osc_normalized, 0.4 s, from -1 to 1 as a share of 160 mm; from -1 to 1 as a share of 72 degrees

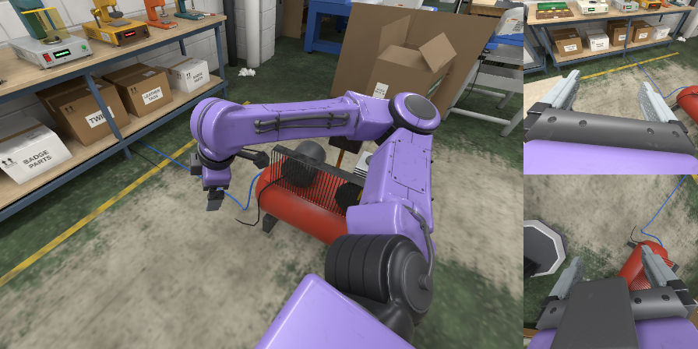R 427 -265 1050, 36 -1 -93, 75 -60 29, 94. L 421 334 1236, 89 -29 -34, -35 -93 -12, 94. Base. Head -50 46. Camera 102 -62 1457, 45 -54 -71, -77 -64 0

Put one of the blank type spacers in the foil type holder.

[0.000, 0.002, -0.001, 0.000, 0.000, 0.000, -1.00, -0.003, 0.002, 0.000, 0.000, 0.000, 0.000, -1.00, 0.071, 0.007, 0.170, 0.000, 0.000]
